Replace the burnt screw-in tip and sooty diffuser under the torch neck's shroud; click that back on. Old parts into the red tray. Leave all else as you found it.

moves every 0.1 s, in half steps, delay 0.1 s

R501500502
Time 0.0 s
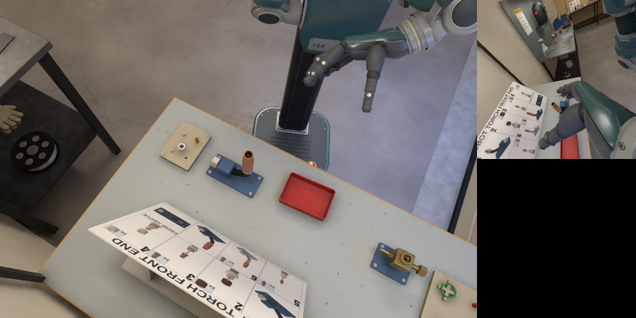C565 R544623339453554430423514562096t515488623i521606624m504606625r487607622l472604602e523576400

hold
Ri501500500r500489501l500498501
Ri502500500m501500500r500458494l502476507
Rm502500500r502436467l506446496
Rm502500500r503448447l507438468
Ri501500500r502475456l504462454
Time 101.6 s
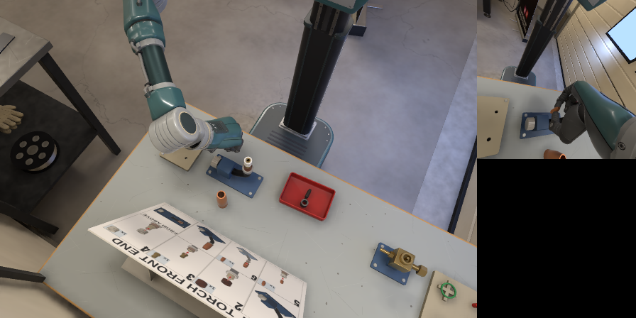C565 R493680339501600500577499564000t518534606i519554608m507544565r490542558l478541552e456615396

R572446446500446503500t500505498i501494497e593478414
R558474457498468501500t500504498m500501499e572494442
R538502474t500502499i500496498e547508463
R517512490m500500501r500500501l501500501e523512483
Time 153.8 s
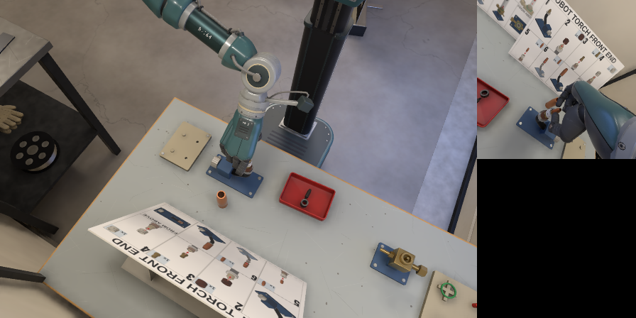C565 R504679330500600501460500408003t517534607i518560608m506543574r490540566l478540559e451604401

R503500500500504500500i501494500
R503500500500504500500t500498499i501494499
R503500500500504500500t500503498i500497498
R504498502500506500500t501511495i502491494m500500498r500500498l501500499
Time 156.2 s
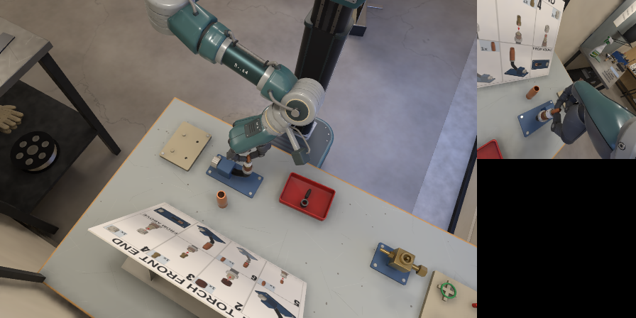C565 R504679331500600500400500493000t514535607i519554608m506545562r489543556l478542551e469612384

Rt508519488
hold
Rt507515492i503486491
Rt502505497i501495497
R502500499500502500500t500499500i500501500
R502500499500504500500t500498500
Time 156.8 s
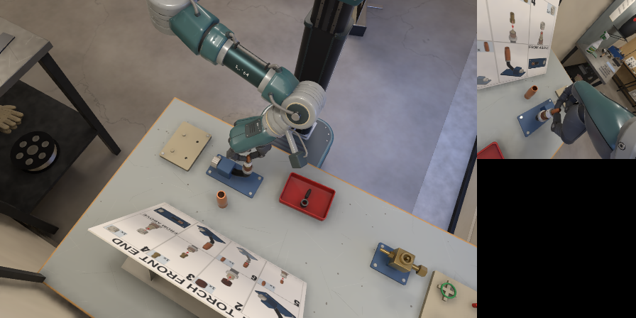C565 R504679331500600500400500495000t514535607i519554608m506545562r489543556l478542551e469612384

R500498500500504500500t500498500i500502500
R501498502500504500500t501497500i500503500
R503496500500504500500t501495500i499507500m500499502r500499501l500499501
R503494500501504502500t502489499i498513499m500499506r500499502e507486492
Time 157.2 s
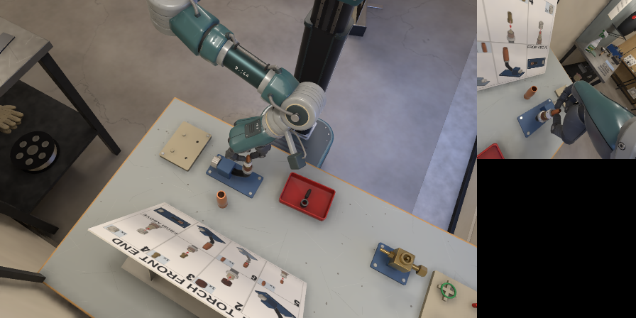C565 R504679331500600500400500498005t513531607i519557608m506545562r489543556l478542551e469612384

R504490502501504502500t502489500i498512499r500498506l501498505e507476492
R504472502t503495500m500500506r500499504l501499503e504462495
R504452502t502501500m500500506r500498507l501499506
R504442502t501503500r500499505e503436500
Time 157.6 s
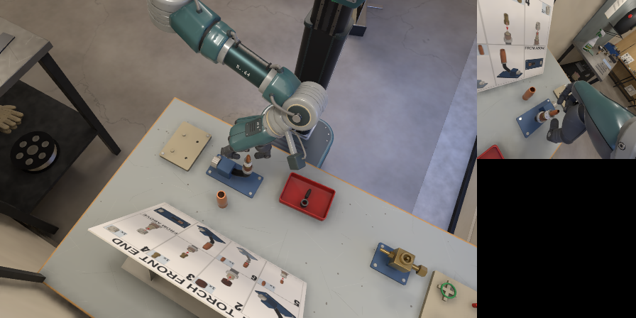C565 R504675330499600500400499500020t516521607i517569607m506544569r490541561l478540555e470606383

R503440500m500500504l501499504e503442500
R503460500r500500502l500500502e501466502
Rl500500501e498494501
hold
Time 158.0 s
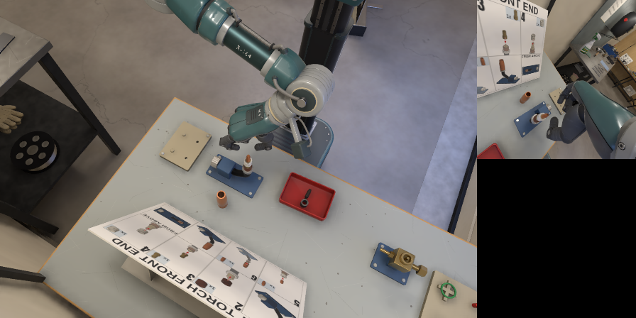C565 R504665331500600500400500500018t516524607i517570607m506544574r490540566l479539559e470598383

hold
hold
hold
R506498501
hold
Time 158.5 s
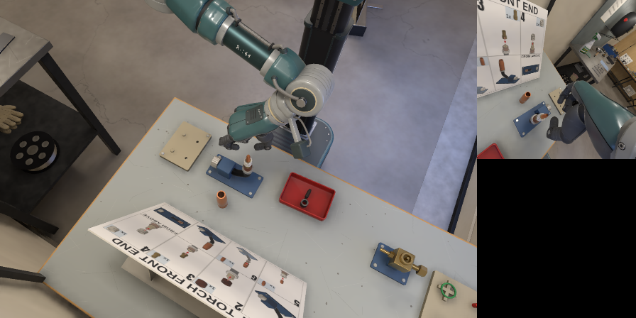C565 R504665331500600501400500500018t516524607i517570607m506544574r490540566l478539559e470598383

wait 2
Ri500500501
Rt501498504i500504506m500499504
Rt501489513i501515515m499504522
Rt500476517i503527516m498527543
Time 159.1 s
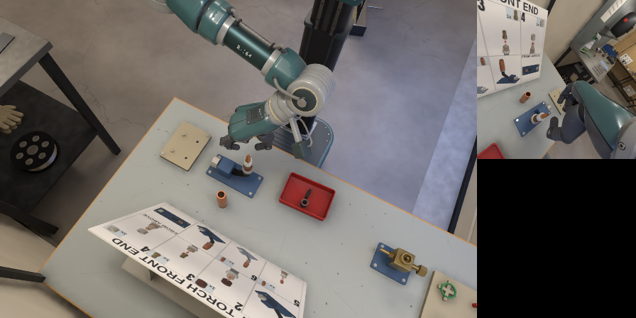C565 R504665330500600501400500500020t517523609i517572612m506543577r490540566l478539559e470598383

Rt499469512i503527510m499552545
Rt499476504i506519502m500556527
Rt499488499m502536507
Rt499495499i503504499m502518500
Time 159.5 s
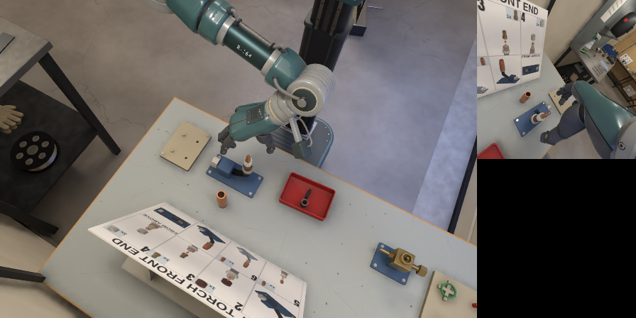C565 R504665330500600501400500500093t516491624i521603625m505596626r490540566l478539559e470598383

hold
hold
R495488494500488500500t500509501i501492501m500493500
R486476485500472500500t500511501i500486501m500488500
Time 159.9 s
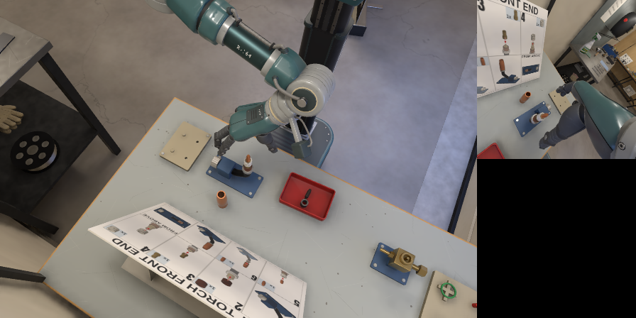C565 R504665330500600501400500500096t515488623i523606624m507606626r490540566l478539559e470597384

R477476475500448500500t500512501i500486501m500489500
R469486468500428500500t499512500i500488500m500489500e457476539
R468500467499416498500t499512500i500495500m500488500e446480552
R469510468497412500500t500505500i500496500m500490500
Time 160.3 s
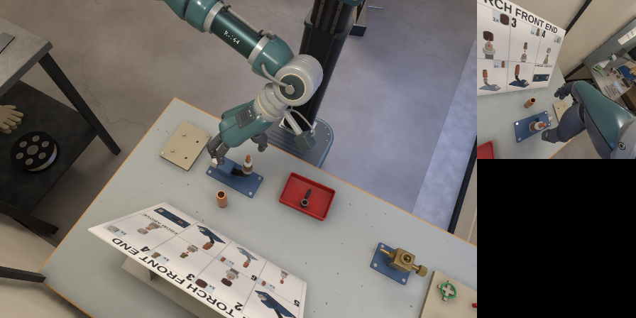C565 R498661325500600501408500460071t515504625i523588625m506592626r490540566l478539559e462592391

R474518472497410500500t500504500i500496500m500495500
R479524475500410500500t500504500i500497500e447516556
R483530480500410500500t501516499i500492500m500495499r500501498l501500498e453518555
R485534484499410498500t500501500i500499500m500498500r501500500l501500500e461518549
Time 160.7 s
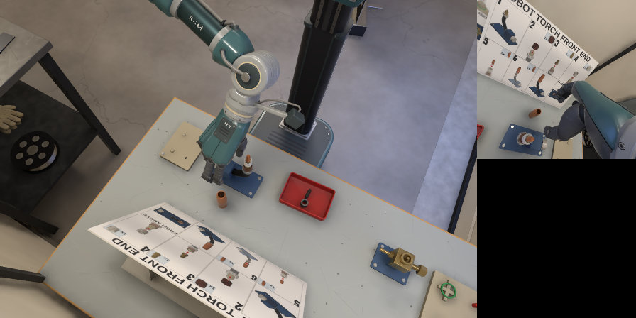C565 R492665319499600501451501413059t515511624i523584625m506584626r490540566l478539559e451594402

R489536488499414498500m499500500r500500501e472522536
R493536490499418498500m500502500l500500501e484510522
R496536491499426498500e493506510
R497532492499434498500e497518502
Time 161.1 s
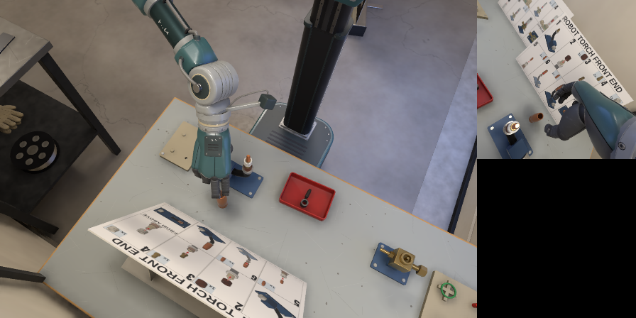C565 R489673316499600501509501400057t515511624i523583625m506583625r490540566l479539559e448596407

R496530495499440498500
R496532495498440497500
R499538496499436498500e500606503
R500544497497438500500e510622497
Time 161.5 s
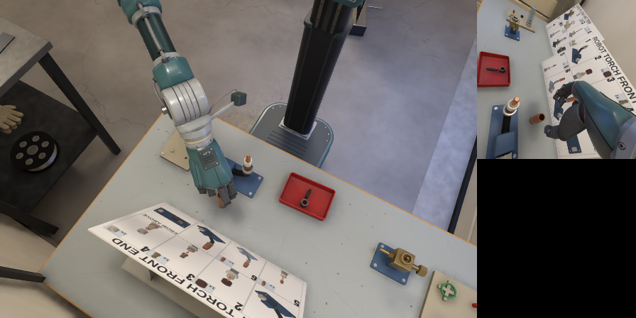C565 R488680315500600501551501414058t515511624i523583625m506583625r490540566l479539560e447609407

R500552500500454500500
R500552500500474500500
R503534500
R503512500498498501500
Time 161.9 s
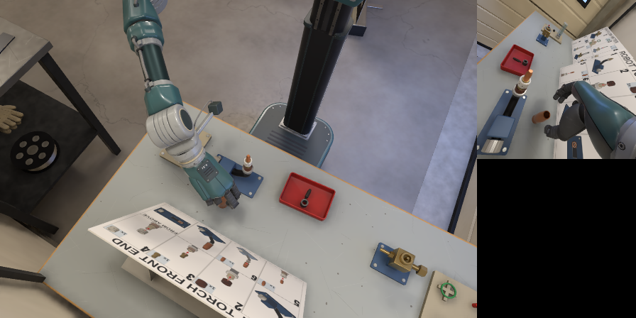C565 R488690315500600501573501431058t515511624i523583625m506583625r490540566l479539560e450623406

hold
hold
R501520502t500506500i500495500m500495500
R501542502
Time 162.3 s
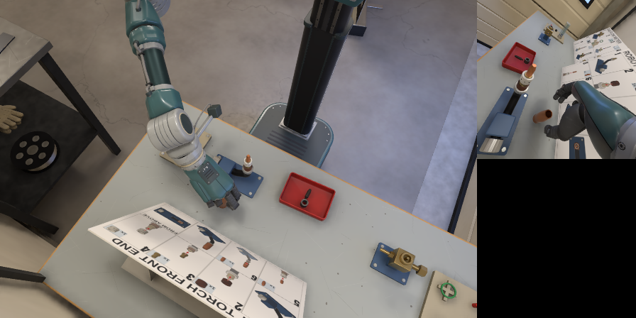C565 R488691314500600500573500432058t515511624i523583625m506583625r490540566l479539560e450624406

R501554502i500495500m500495500
R502552499t500504500i500495500m500495500
R503550500t500504500i500495500m500495500
R504542502i500495500m500495500
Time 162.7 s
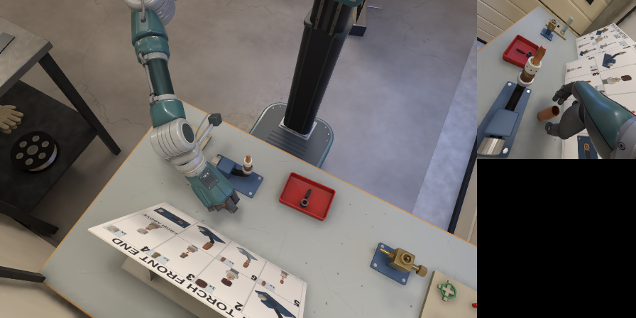C565 R487702315500600501573501432044t515517625i523576626m506576625r490540566l479539560e453630405

R503524500t500504500i500495500m500495500
Rt500504500i500495500m500495500
R501500502t500504500i500495500m500495500
Rt500505500i500495500m500495500
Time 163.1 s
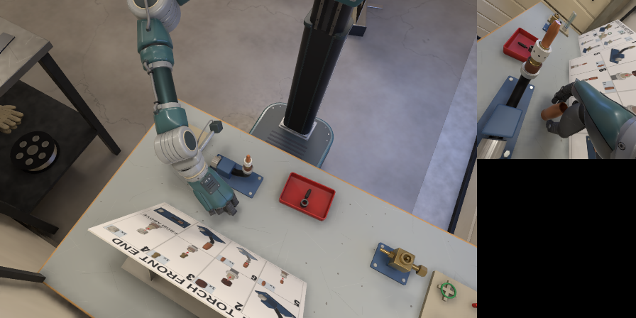C565 R487707314500600500573501432034t515522625i523570626m506570625r490540566l479539560e454632405

Rt500505500i500495500m500495500
Rt500505500i500495500m500495500
Rt500505500i500494500m500495500
Rt500501500i500499500m500495500
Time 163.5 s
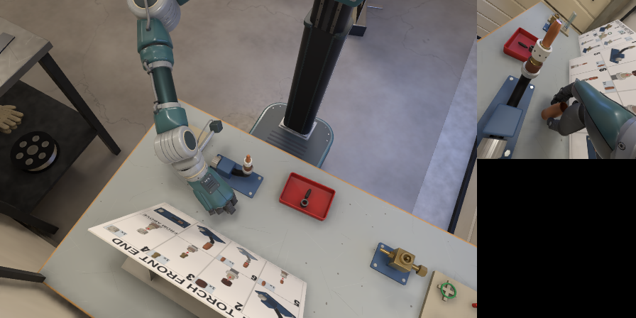C565 R487707315500600500573501432023t515526625i524565626m506564625r490540566l479539560e454632405

Rm500495500
Rt501509498i499494499m500497499r500500499
Rt501518495i499490497m500495497r500500497l500500497
Rt501518495l501500497
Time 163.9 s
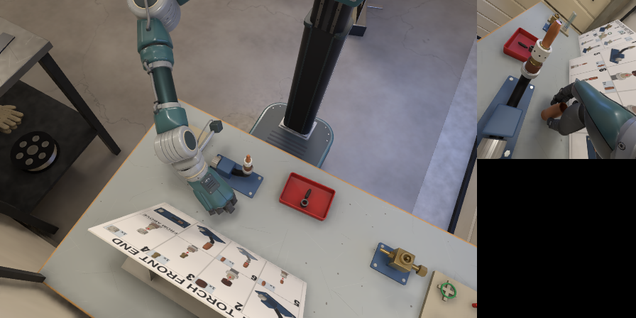C565 R487707315500600500573501432021t515527625i524564626m506562626r490540566l479539559e454632405

Rt501518495i499490497m499493497r500500497
R504494502r500500497l501501498
R504478502l501500498e494486499
R503458500t503517495r500500497l500500498e490474500
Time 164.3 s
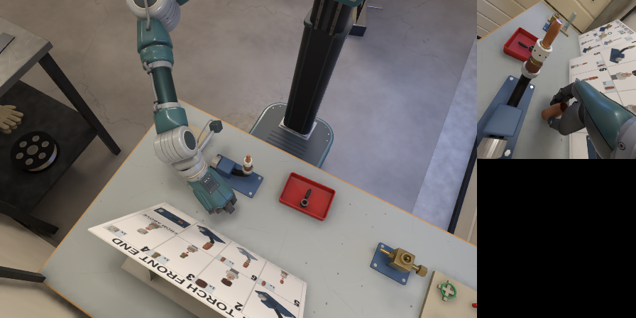C565 R487706315500600500573501432019t514528624i524563626m506562625r490540562l479540556e453631405

R503434500r500500497l500500498e486464501
R507416502t503518495i498490497l500500498e484456505
R510404507t503520494i498489496m500492496r500501497l500501498e482450506
R514400512t503522493i497488496m500491496l500501498e481448511
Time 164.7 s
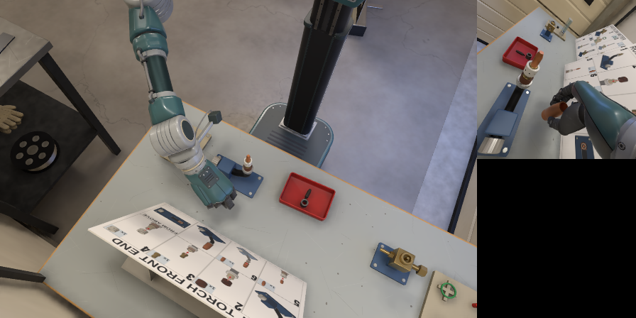C565 R488692315500600500573500431019t515528624i524563626m506562625r490540559l479540553e449622406

R520402517t503523493i497487496m500490496e482450513
R527404523m500491496r500501499l500501499e486450511
R537410530l500501499e487452512
R543416538e488454514
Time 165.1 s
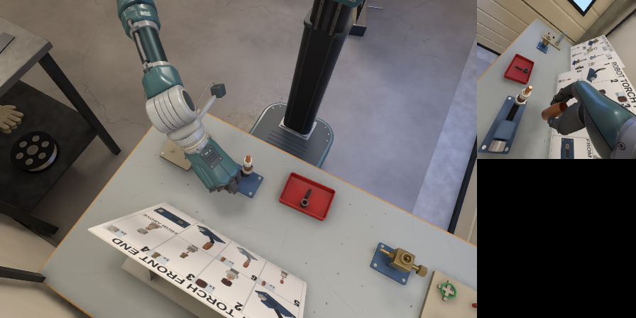C565 R492672318500600500573500431019t515529625i524564626m506561625r490541557l478541552e446611410

R551430545r500501499e489460516
R555444547
R547478540
R532506526
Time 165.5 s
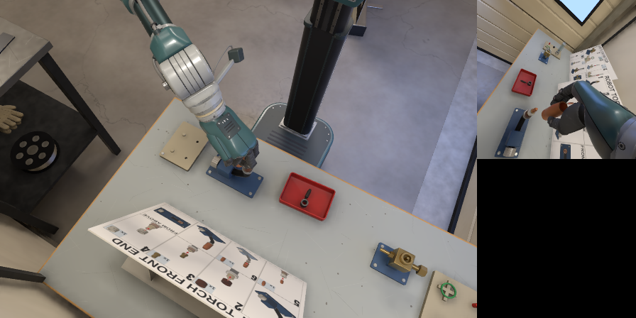C565 R502659327500600500573500431019t515529625i524564626m506561625r490542556l478542551e444604413

R517514513
hold
R504498502500498500500
hold
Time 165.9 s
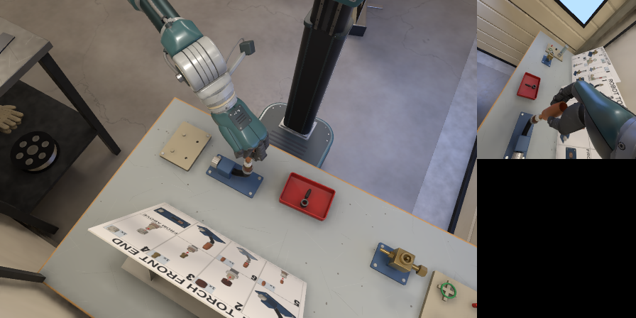C565 R505661329500600500573500431019t515529625i524564626m506561625r490542556l478542551e443605414

hold
R503518500t502525492i498485495m500490496r499501500
R501534502t502526491
R501540502m499489495
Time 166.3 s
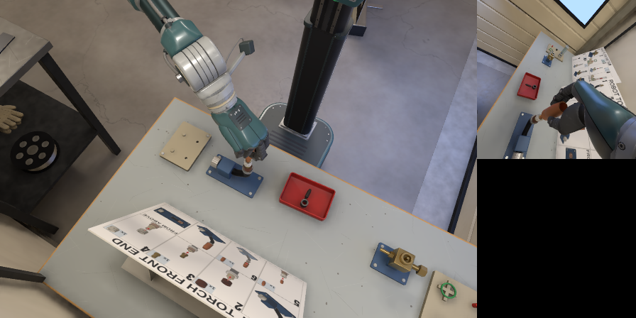C565 R505663330500600500573500432019t515529625i524563626m506561625r490542556l478542551e443607413

R503534500i497484495
R503532500
R503534500e504512495
R503534500
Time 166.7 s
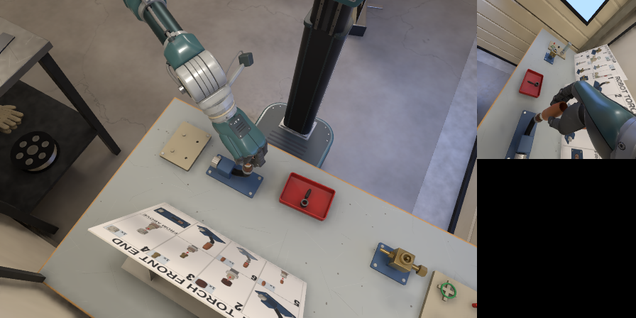C565 R504671330500600500573500432018t514529625i523563626m505561625r490543556l478542551e444610413

R503534500
R503534500
R501530502
R501524502
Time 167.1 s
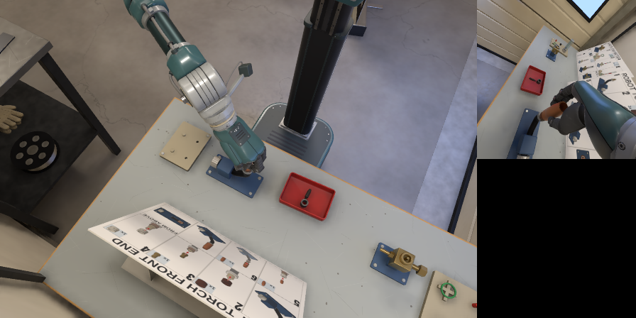C565 R504678329500600500573500432018t514529625i523563626m505561625r490543556l478542551e444614413

R503514500
R503508500
R503512500
R503512500
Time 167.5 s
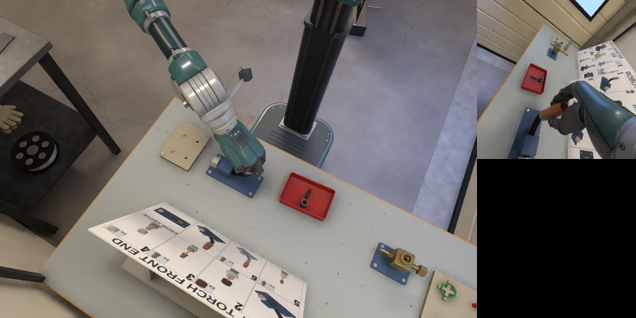C565 R504680329500600500573500432018t514529625i523563626m505561625r490543556l478542551e445615412

R502514503
R501514502
R501514502
hold
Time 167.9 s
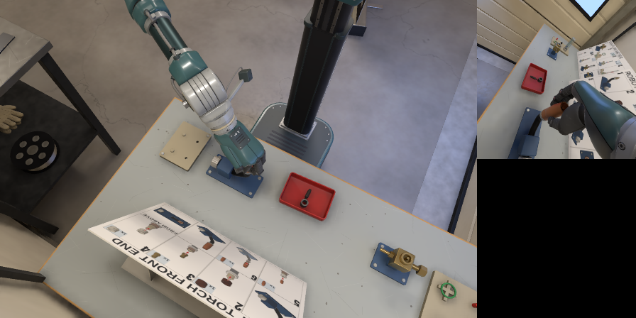C565 R504681329500600500573500432018t514529625i523563626m505561624r490543556l478542551e445615412

hold
R501506502
R501498502
R501494502
R501490502
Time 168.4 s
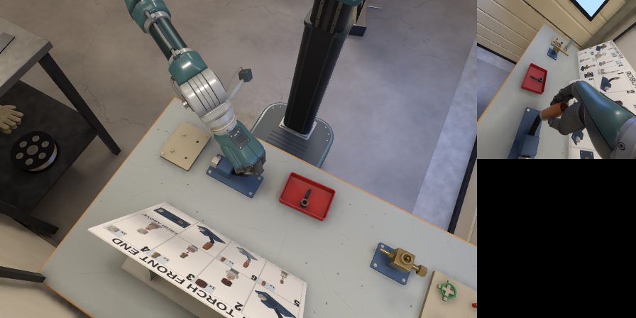C565 R504680329500600500574500432018t515529625i523563626m505561625r490543556l478542551e445615412

R501490502t503527490i498484494m501490496
R503490500
hold
hold
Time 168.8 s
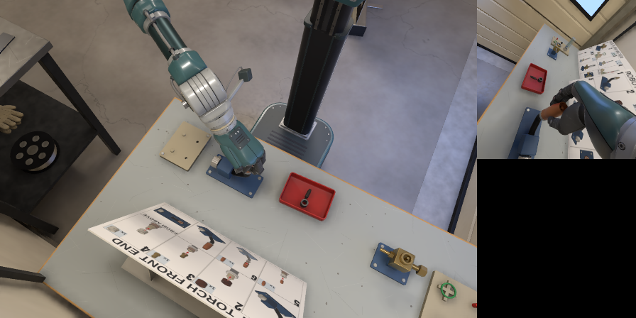C565 R504680329500600500573500432019t515529625i524563626m507562625r490543556l478542551e444615413

R504494502t502520494i498488496m499492497
R504498502t501507499i499496499m500497499
Rt500499500i500501500m500501500
Rt500499500i500501500m500501500
Rt500499500i500502500m500502500
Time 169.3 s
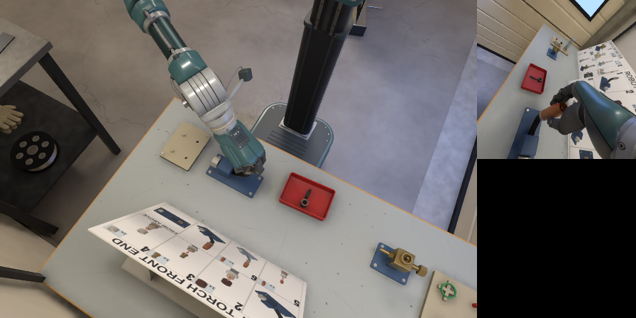C565 R504680329500600500573500432023t515527625i525565626m507563626r490543556l478542551e444615413

Rt500498500i500502500m500502500
R503498500t500495499i499506499m500506499r500499501l500499501
R503492500t500491499i499510499m500511499r500498504
R503476500t500487499i499514499m500515499r500499503l501498505e499484498
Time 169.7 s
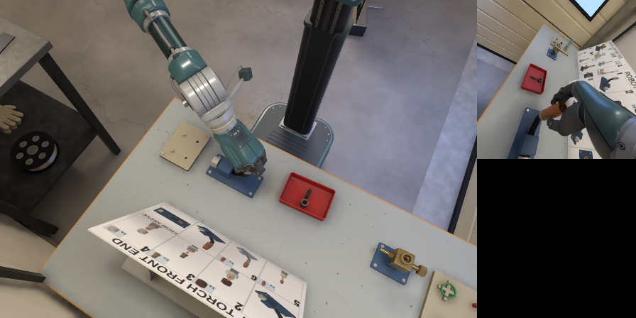C565 R504679329500600500573500432033t515522624i524571626m507569625r490542557l478541552e444614413

R502458503t500485500i500515500m500516500r500499507l501499503e495472504
R504438505t500490500l501499503
R506428508497500502500r500499505l501499505
R515422526488492511500r500500502
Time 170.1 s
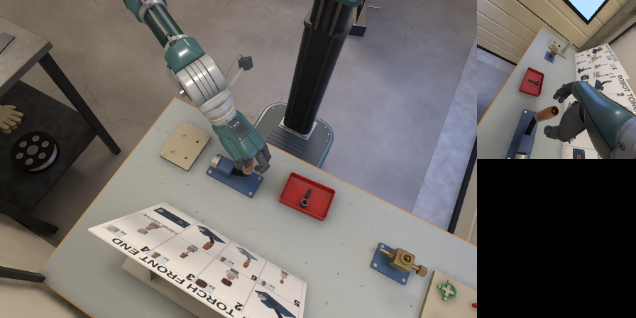C565 R504668330500600499573500432062t515508624i524585626m507585625r490540564l479539556e443608414

R523422548479484518500r500500502l500500503
R528426561471480524500
R529436566469480523500e483458547
R526456558479484515500e487470540
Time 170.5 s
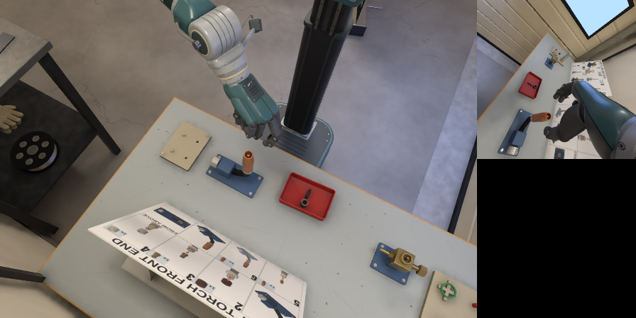C565 R509652340486597480581500442062t515508624i524585626m507585625r490540566l478539559e440598422

R519478543490490510500
R512492523
hold
R504500502500500500500
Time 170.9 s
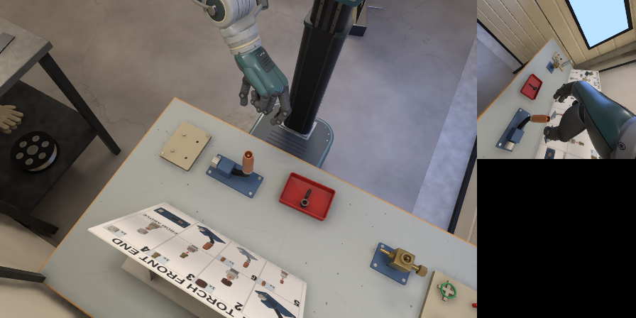C565 R511649346483595474584501446062t515508624i524585626m507585625r490540566l478539559e439596425

hold
hold
R503500500
hold
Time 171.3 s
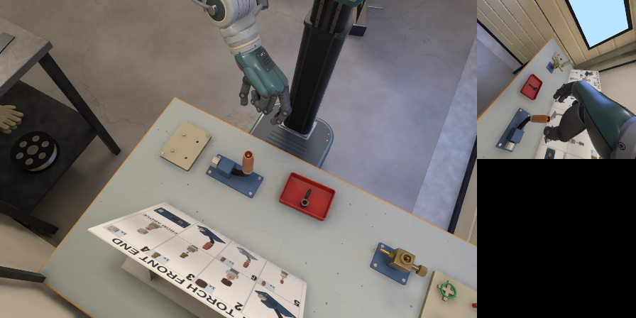C565 R511649346483595474584500446062t515508624i524585626m507585625r490540566l478539559e439596425

hold
hold
hold
hold
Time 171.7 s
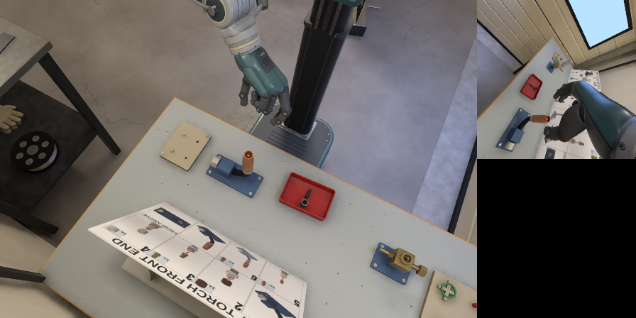C565 R511649346483595474584500446062t515508624i524585626m507585625r490540566l478539559e439596425

hold
hold
hold
hold
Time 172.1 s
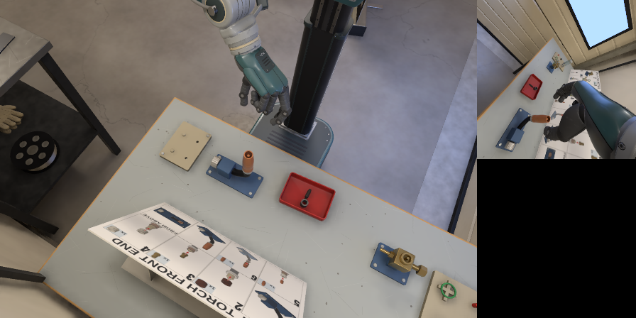C565 R511649346483595474584500446062t515508624i524585626m507585625r490540566l478539559e439596425

done
